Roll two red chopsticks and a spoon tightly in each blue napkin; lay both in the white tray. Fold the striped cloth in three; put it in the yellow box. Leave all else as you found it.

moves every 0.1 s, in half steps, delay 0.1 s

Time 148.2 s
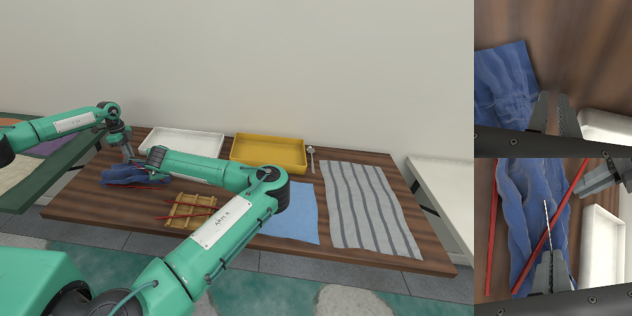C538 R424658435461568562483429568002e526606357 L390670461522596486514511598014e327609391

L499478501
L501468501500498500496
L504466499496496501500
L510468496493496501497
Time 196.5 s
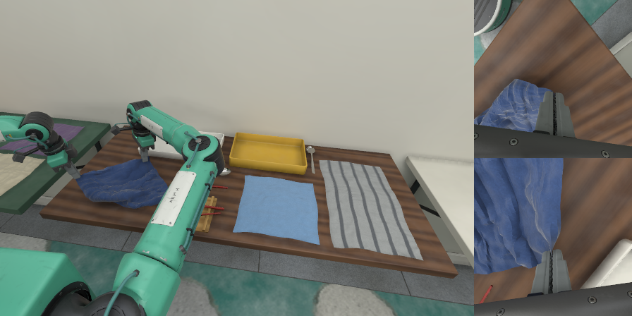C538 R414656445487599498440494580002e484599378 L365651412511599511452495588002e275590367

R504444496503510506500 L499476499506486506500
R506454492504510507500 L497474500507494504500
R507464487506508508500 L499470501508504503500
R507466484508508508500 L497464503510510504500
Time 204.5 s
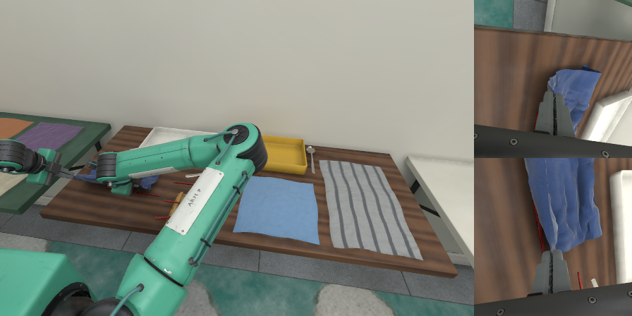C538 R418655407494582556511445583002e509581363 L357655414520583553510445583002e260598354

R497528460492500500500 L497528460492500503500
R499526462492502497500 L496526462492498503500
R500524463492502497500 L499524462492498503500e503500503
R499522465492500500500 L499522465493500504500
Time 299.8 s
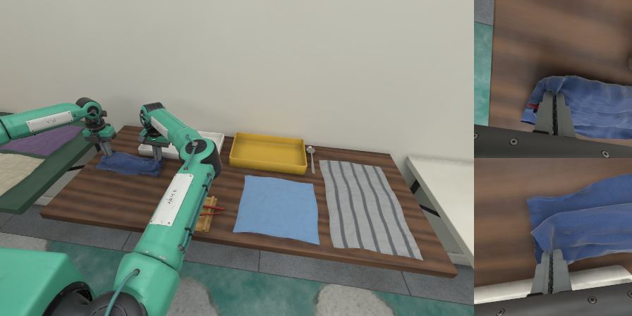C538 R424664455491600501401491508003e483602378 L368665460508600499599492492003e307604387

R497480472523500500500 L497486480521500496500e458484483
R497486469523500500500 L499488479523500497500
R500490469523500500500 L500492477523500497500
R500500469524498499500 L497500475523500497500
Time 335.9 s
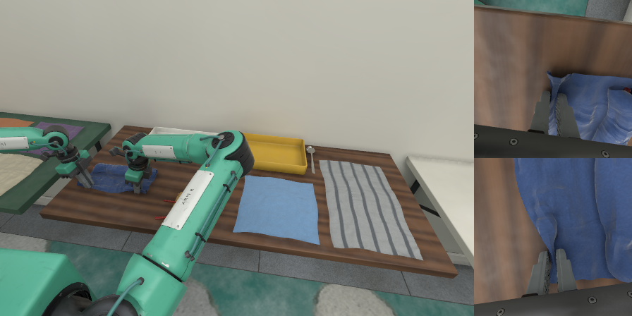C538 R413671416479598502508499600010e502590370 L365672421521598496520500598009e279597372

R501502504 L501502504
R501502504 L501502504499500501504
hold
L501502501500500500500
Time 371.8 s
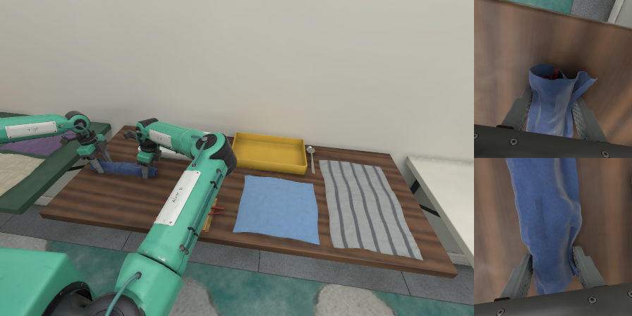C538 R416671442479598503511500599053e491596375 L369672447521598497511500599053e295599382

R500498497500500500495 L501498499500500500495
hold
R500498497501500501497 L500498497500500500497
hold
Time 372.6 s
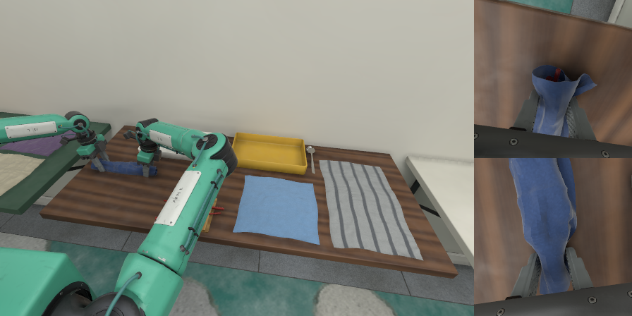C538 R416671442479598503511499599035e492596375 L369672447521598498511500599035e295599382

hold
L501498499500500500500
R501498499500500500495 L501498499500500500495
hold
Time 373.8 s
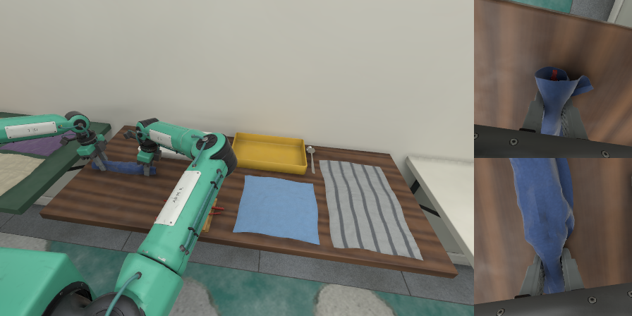C538 R416671442479598503511500599022e491596375 L369672447521598498511500599024e295599382

hold
R501498499500500500496 L501498499500500500497
hold
R501498499500500500497 L501498499500500500497
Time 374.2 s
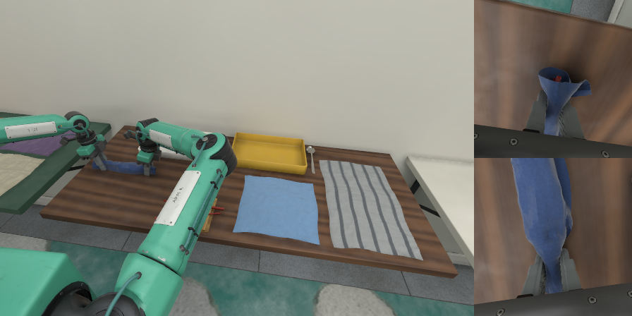C538 R416671442479598503511500599018e491596375 L369672447521598498511500599016e295599382

hold
R500498497501500499497
hold
R501498499500500500497
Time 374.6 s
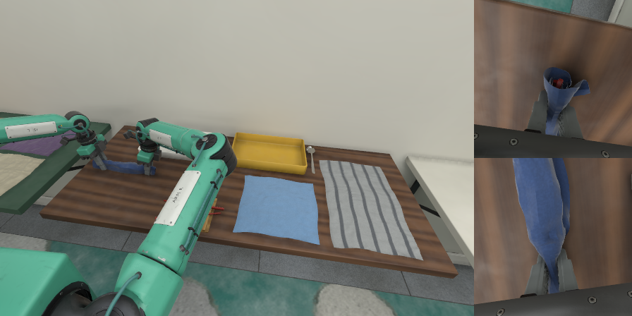C538 R416671442479598503511499599013e491596375 L369672447521598497511500599014e295599382

hold
L500498497501500501497
L500498497501500501509
L500498497500500500497
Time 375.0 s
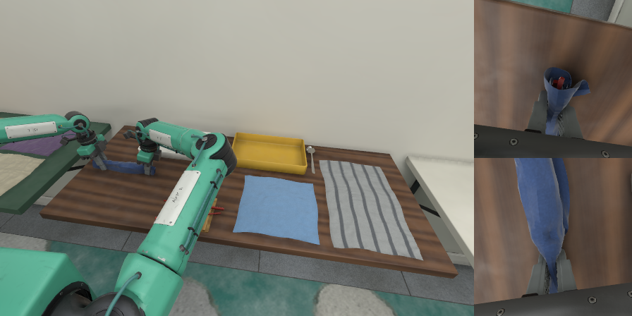C538 R416671442479598503511500599010e491596375 L369672447521598498511500599012e295599382

hold
hold
hold
hold
L500498500500500500496
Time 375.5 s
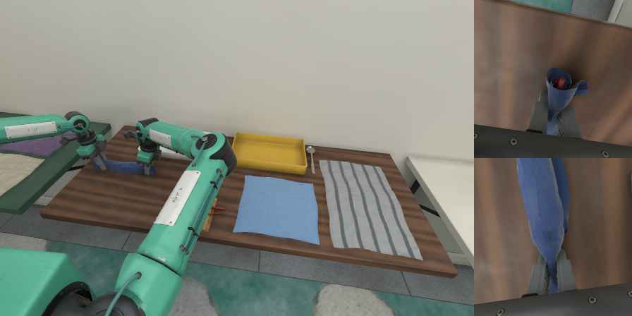C538 R416671442479598503511500599010e491596375 L369672447521598498511500599012e295599382

L500498500500500500509
hold
L500498497
R500496497 L500496497
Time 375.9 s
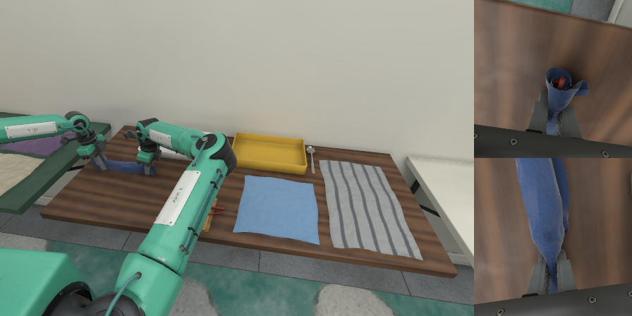C538 R416671442479598503511500599010e491596375 L369672447521598498511500599012e295599382

R500488497 L500486497
R500478497 L500476497
R500470497 L501470499
R501468499 L501468499
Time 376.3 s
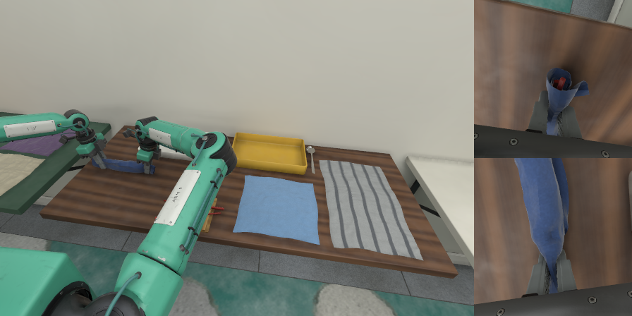C538 R416669442479598503511500599010e491595375 L369670447521598498511500599012e295598381

R501470499 L501468499
R500474497 L500474497
R500484497 L500486497
hold
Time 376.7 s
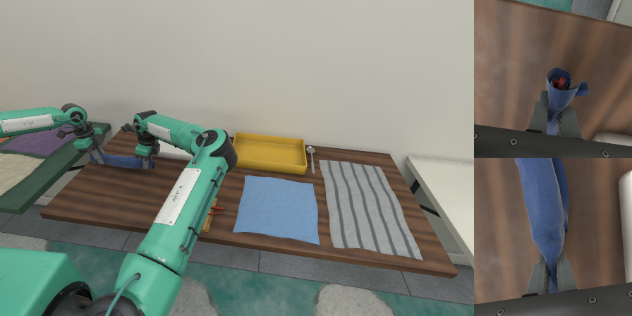C538 R416663442479598503511500599010e492592374 L369664447521598498511500599012e295596381

hold
hold
hold
R500496497 L500494497
R501486499 L501484499
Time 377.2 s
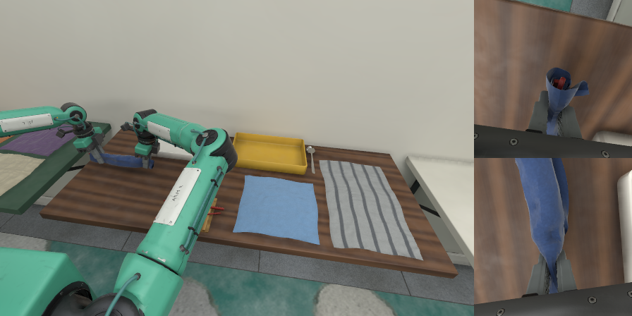C538 R416662442479598503511500599010e492592374 L369663447521598498511500599012e295596381

R501474499 L501474499e508486500
R501470496 L500470497
R501472496e494484497 L501470496
R501482499e494492500 L500482497
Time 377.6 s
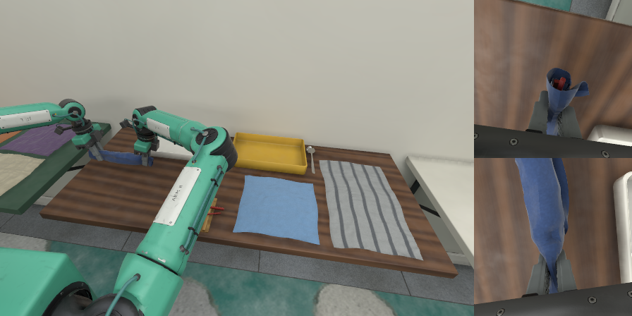C538 R416658442479598503511500599010e492590374 L369659447521598498512500599012e295593380

Re496502501
hold
L501498499
hold
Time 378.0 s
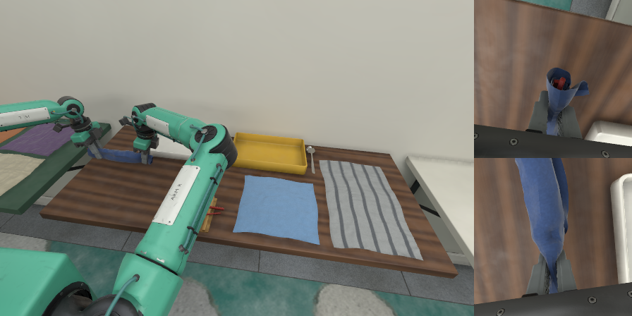C538 R416656442479598503511500599010e491588373 L369657447521598497511500599012e295592380

hold
B501499500
B502498500
R501498499 B503497500
B503496500
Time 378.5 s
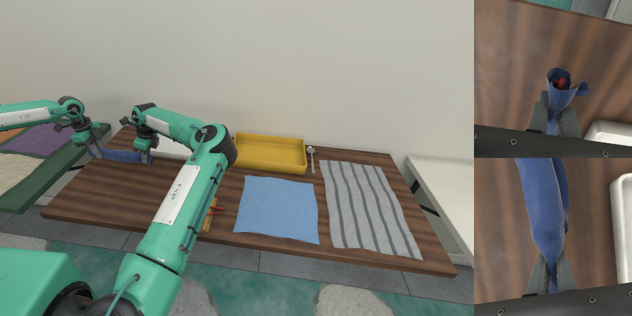C538 R416656442479598503511500599010e492588374 L369657448521598498511500599012e295592380

B504494500
B505493500
B506493500
B506493500
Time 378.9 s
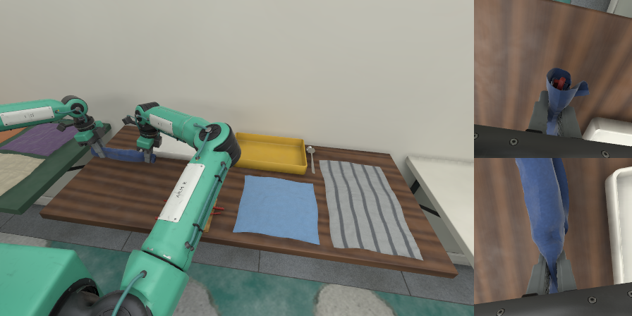C538 R419656444479598503511500599010e494588375 L372657449521598498511500599012e298592382

B506493500
B506492500
B506492500
B506493500
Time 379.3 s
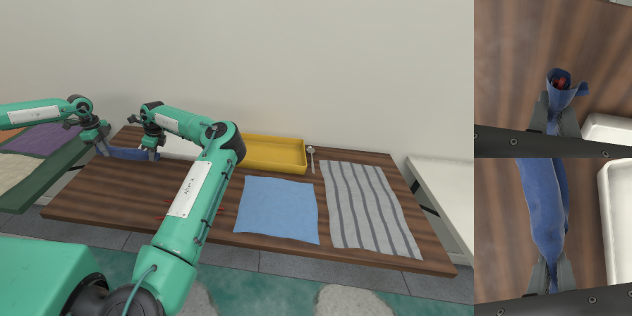C538 R422656446480598503511500599010e498588378 L375657452521598498511500599012e301592384

B506493500
B506493500
B505494500
B504495500
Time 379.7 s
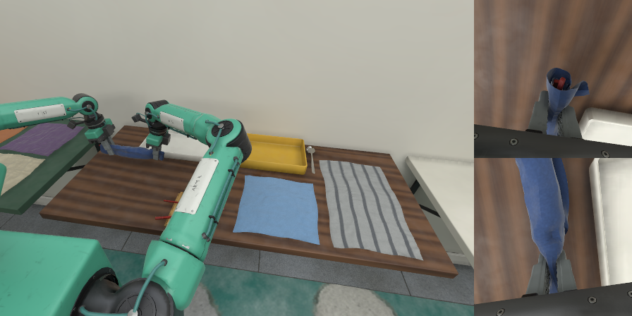C538 R426656449479598503511500599010e501588380 L379657454521598498511500599012e305592387

B503496500
B503497500
hold
B501499500
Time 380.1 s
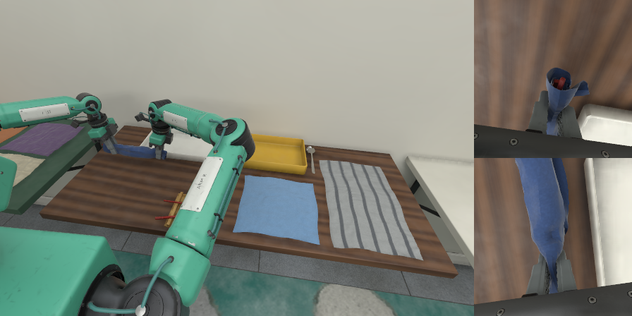C538 R428656450479598503511500599010e503588382 L381657456521598498511500599012e307592388

hold
B501498500
B502497500
B503496500
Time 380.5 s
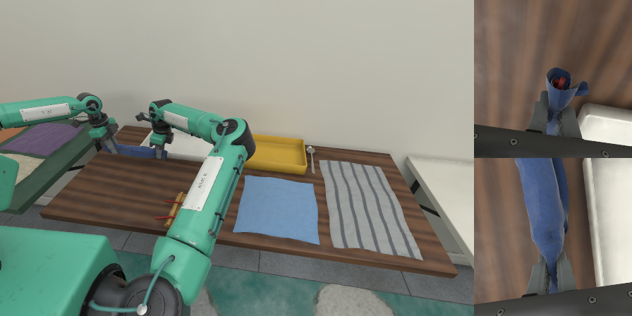C538 R428656450480598503511500599010e504588382 L381657456521598498511500599012e307592389

B504495500
B505494500
B506493500
B506493500
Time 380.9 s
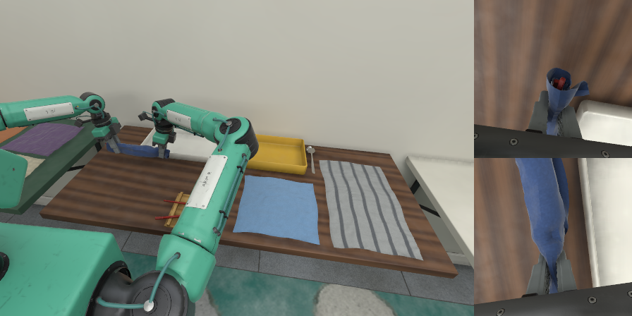C538 R430656452479598503511500599010e506588384 L383657458521598498511500599012e310592390

B506493500
B506492500
B506492500
B506492500
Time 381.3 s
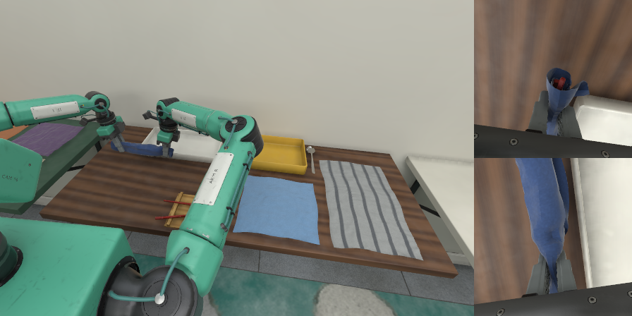C538 R434656454480598503511500599010e509588386 L387657460521598498511500599012e313592393

B506493500
B506494500
B505495500
B504495500
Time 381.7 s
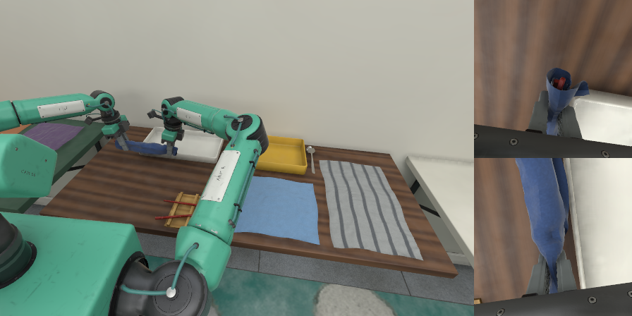C538 R437656457479598503511500599010e513588388 L390657462521598498511500599012e317592395

B502496500
B502498500
hold
B501499500
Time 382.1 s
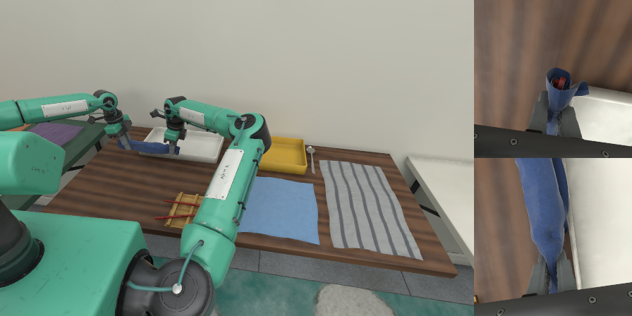C538 R439656458479598503511500599010e515588390 L392657463521598498511500599012e318592396

B501498500
B502497500
B503496500
B504495500
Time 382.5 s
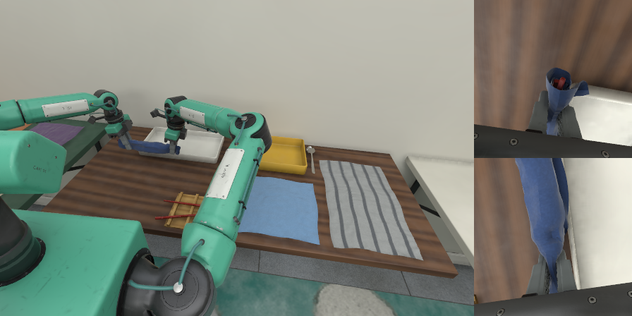C538 R440656458479598503511500599010e515588390 L393657464521598498511500599012e319592397

B505494500
B506493500
B506492500
B506492500
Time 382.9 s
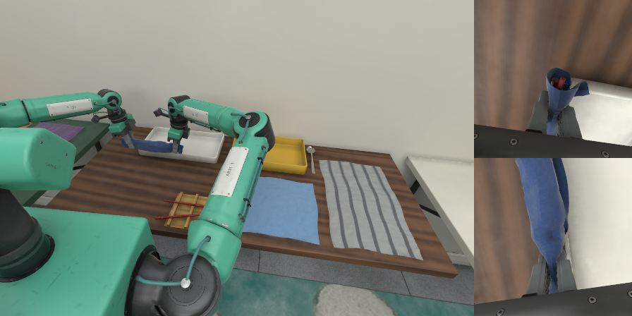C538 R443656461480598503511500599010e518588392 L396657466521598498511500599012e322592399

B506493500
B506493500
B506493500
B505494500
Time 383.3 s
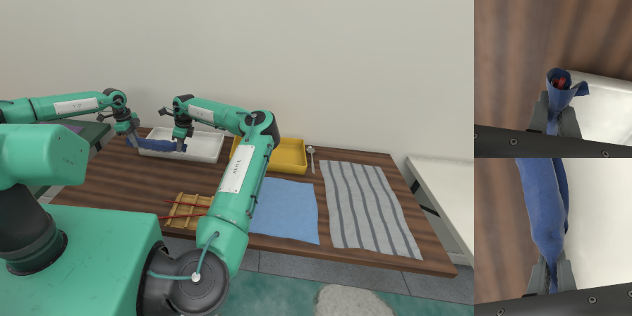C538 R446656463479598503511500599010e522588394 L399657468521598498511500599012e325592401

B504495500
B503496500
hold
hold
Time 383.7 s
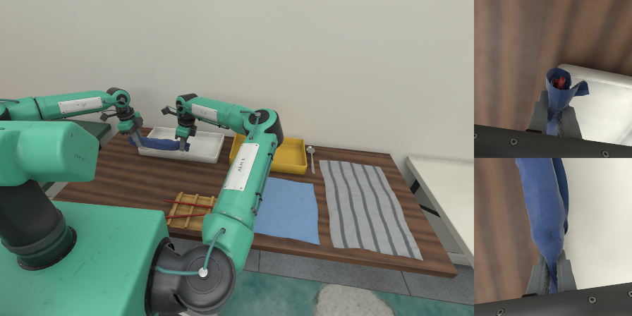C538 R449656465479598503511500599010e524588396 L402657470521598498511500599012e328592403

hold
hold
hold
R511498503499502501500 L513498504499502501500
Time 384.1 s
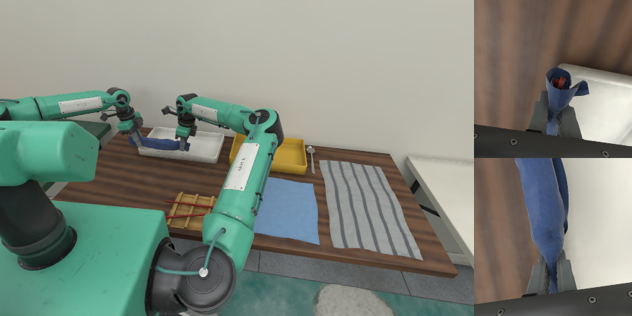C538 R449656465479598503511500599010e524588396 L402657470521598498511500599012e328592403

R523498509496502501500 L524496510496502501500
R531500511493502501500 L530496513496500501500
R531500511493500501500 L530498513494500500500
R528498511493500501500 L528500511492500500500
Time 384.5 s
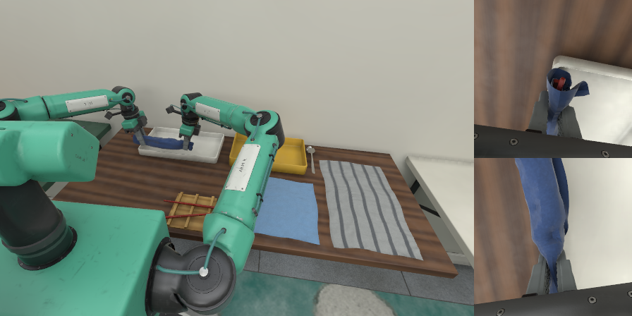C538 R453656467479598500513503599010e525590396 L406657472520598495512503599012e334593405

R528498511492500500500 L528500511490500501500
R528500511489500500500 L528500511490500501500
R528502511487500501500 L528502511489500503500
R528506511484500501500 L530506513486500503500
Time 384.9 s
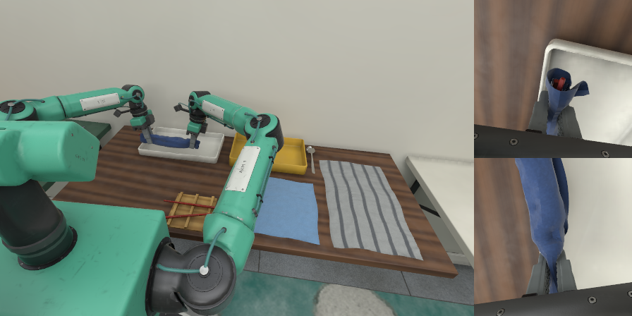C538 R459657470478597493512510599010e525593397 L412657476520597487512510599012e344595409

R530510510482500501500 L531510511483500503500
R527520510480500503500 L527520510480500503500
R523528509480500503500 L523528509482500501500
R513538507 L516536507490500501500
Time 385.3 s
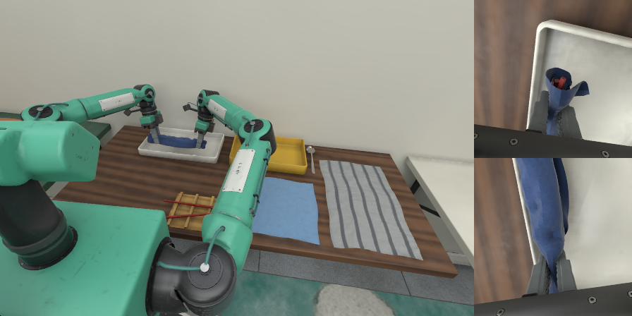C538 R466660473476595480512524596010e520599400 L418660479518595474512524596012e360601413

R504538507497500500500 L507536507
R501528510501500499500 L503528508
R501520516507500499500 L503520514506500500500
R503512525518500499500 L503512525517500497500
